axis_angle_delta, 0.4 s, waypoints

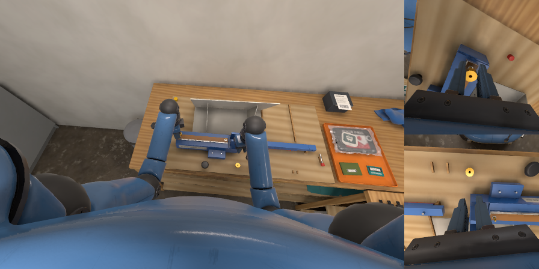R 422 -155 957, 0 0 -100, -22 97 0, 18. L 497 173 923, 0 -1 -100, 97 25 0, 24. Base. Camera 94 6 1711, 46 4 -89, 9 -100 0

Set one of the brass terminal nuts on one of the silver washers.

right position: 0.0 0.0 0.0; gripper: 1.8
left position: 0.0 0.0 -0.7; rotation: 0.08 -0.98 -0.18 0.1; gripper: 0.0
base: 0.0 0.0 0.0
